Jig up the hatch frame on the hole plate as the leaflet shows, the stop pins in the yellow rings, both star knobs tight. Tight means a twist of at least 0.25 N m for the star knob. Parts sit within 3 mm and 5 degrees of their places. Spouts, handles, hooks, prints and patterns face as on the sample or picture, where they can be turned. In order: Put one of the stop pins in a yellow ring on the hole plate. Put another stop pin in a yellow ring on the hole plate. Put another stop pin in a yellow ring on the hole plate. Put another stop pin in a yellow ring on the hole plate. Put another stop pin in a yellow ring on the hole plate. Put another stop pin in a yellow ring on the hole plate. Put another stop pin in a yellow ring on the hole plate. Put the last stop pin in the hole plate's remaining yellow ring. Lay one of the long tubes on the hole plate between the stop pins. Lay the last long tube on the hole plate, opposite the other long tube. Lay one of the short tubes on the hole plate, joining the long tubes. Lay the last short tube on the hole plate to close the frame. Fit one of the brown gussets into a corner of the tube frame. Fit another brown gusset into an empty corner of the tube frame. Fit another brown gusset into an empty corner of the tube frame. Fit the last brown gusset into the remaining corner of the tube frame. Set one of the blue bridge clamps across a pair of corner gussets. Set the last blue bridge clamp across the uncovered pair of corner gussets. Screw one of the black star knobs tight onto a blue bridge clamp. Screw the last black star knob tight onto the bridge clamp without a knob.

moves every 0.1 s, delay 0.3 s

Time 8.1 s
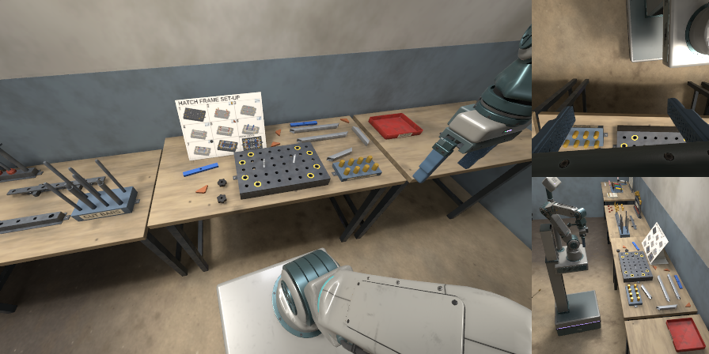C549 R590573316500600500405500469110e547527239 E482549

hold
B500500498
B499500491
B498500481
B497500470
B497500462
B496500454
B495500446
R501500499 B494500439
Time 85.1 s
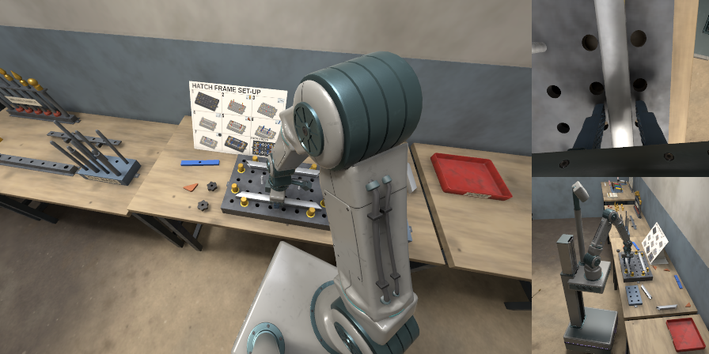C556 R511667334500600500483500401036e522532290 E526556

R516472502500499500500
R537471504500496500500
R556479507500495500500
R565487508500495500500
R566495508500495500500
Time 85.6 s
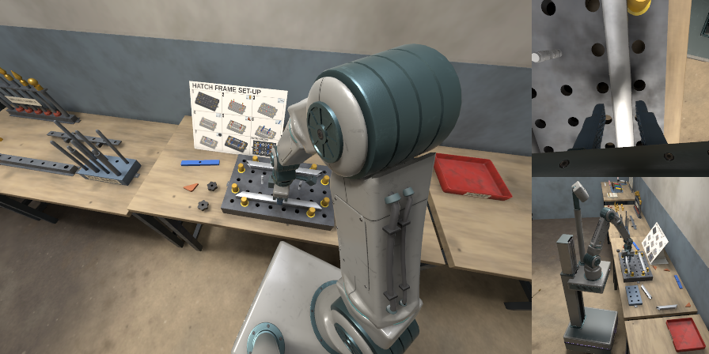C556 R518657335500600500486500401036e528527284 E526556

R567499509500495500500
R567502509500496500505e524504512
R567504508500496499500
R566506508500496499500
R566507509500496499500
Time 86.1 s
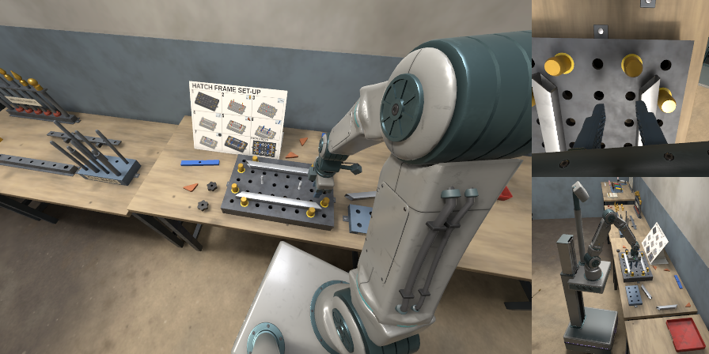C556 R553654339499600500495500400041e543526286 E526556

R566509509500496500500
R566510508500495500500
R566512508500495499500
R564514508500495499500e534520519
R553516507500495500500e530520517
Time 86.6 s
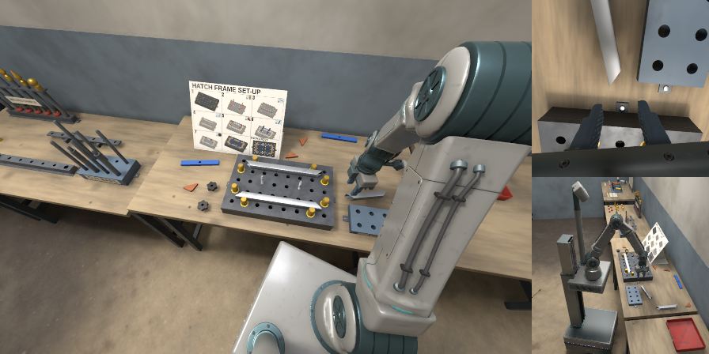C556 R588658344499600500502500400041e560531295 E526556

R538516505
R522512503501498499500
hold
R501501501
hold
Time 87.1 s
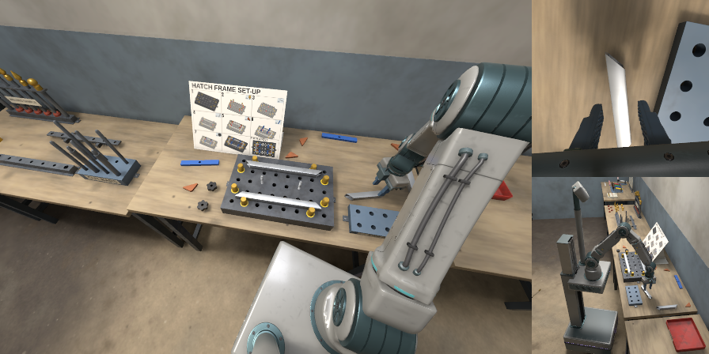C556 R612666346500600500509500400041e574540303 E526556

hold
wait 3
R499499500
hold
hold
hold
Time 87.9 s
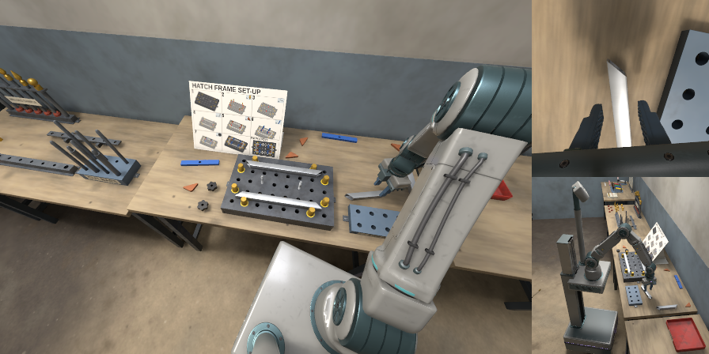C556 R612666347500600500510500400041e574540303 E526556

R496509500
R491519499
R488527499
R489527500
R493521499
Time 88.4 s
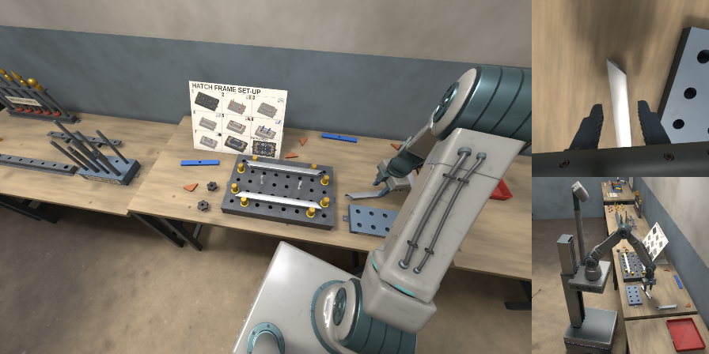C556 R610670347500600500510500400041e575542305 E526556

R497513500
R500506500
hold
hold
R500499500500500500460
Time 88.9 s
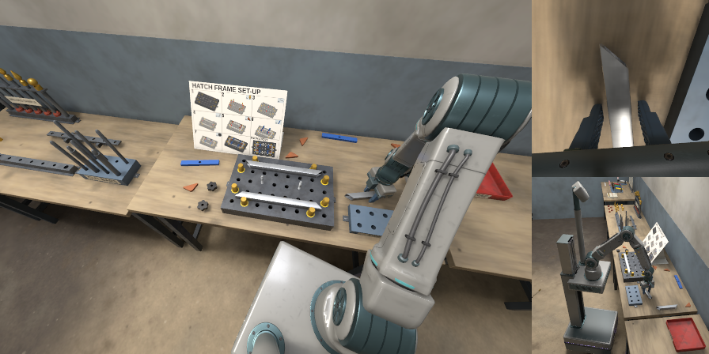C556 R607679347500600500510500400041e576547309 E526556

hold
hold
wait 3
R496487499500504500500
R490473499500511500500
R479463499500523500500
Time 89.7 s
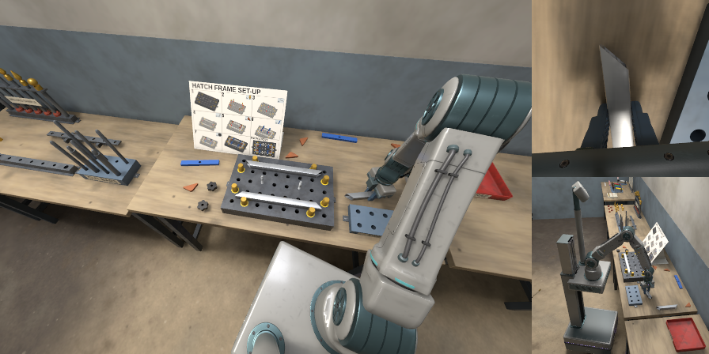C556 R607679347500600500510500400024e576547309 E526556

R469462498500534500500e458476486
R460463498500541500500e452477484
R453466497500543501500e452479481
R449471496500544501500e455482478
R447475496499544500500
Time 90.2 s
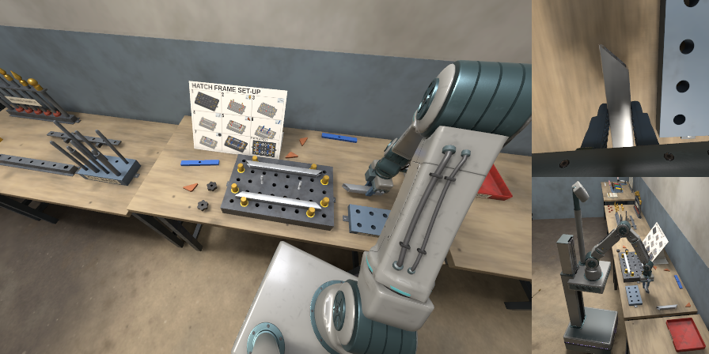C556 R597665346501600501472501404024e559536301 E526556

R447480496499544500500
R448485497500544500500
R453492497500544501500
R458499497500543501500
R467509498500536500500e473506500
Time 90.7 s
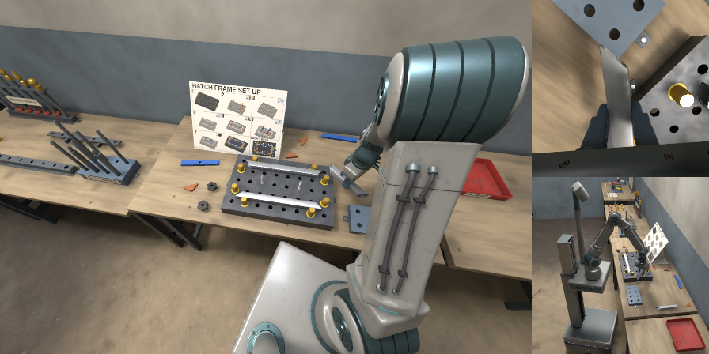C556 R570651344501600500412501453024e538528290 E526556

R476515499500527500500e477509506
R487515499500516500500
R496511499
R500506499
R500502500500500500500
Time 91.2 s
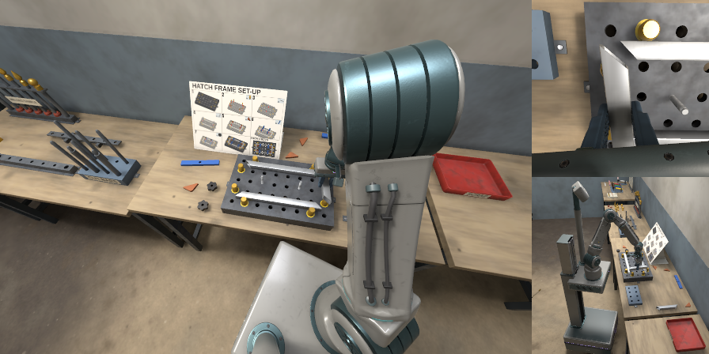C556 R552654343500600500401500514024e526531290 E526556

hold
hold
R500503500
R499507501
R500508501
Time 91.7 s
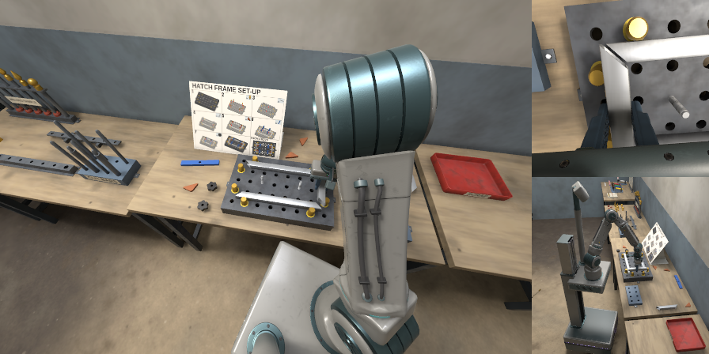C556 R552657343501600500401501517024e526531291 E526556

R501507500
R501506499
R500506500
hold
hold
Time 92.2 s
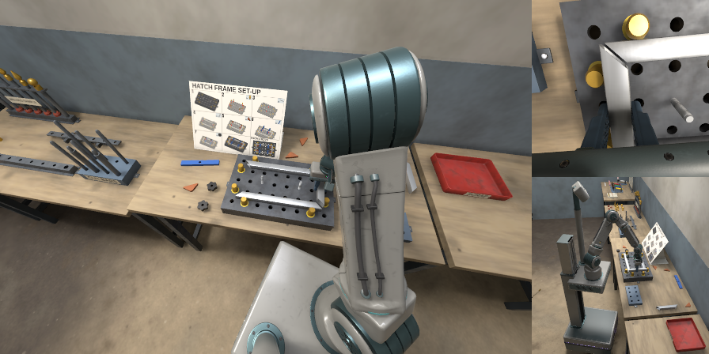C556 R552660343501600500401501517024e526533294 E526556

hold
R500502500
R499506500
R499509500
R500510499
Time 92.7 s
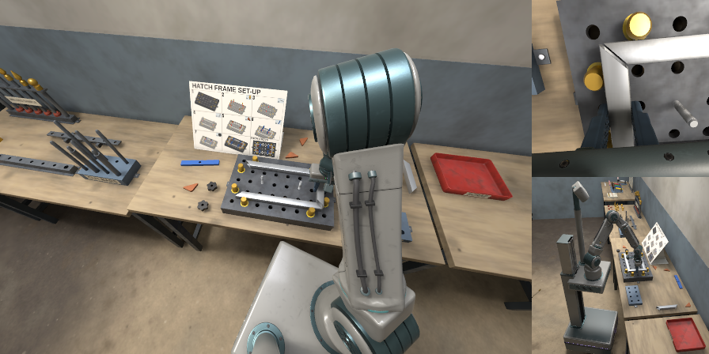C556 R552662343500600500401500517024e526534295 E526556

R500509500
R500507500
hold
hold
hold
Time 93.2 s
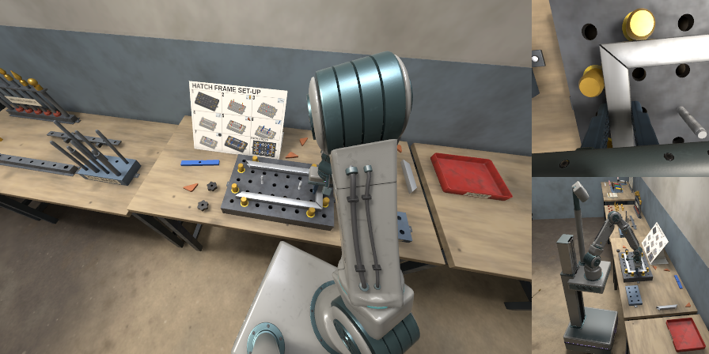C556 R551666343500600500401500517024e526536298 E526556

hold
R501501500500501500512
hold
R500501500500500500500
hold
R500497500
R501485500
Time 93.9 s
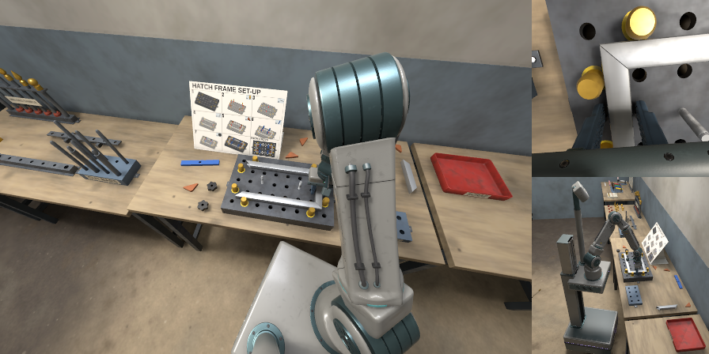C556 R551667343500600500402500518036e526536299 E526556

R506473501
R527471505e510490489
R551478509e520496502
R566488512e528503515
R569495512e532509521
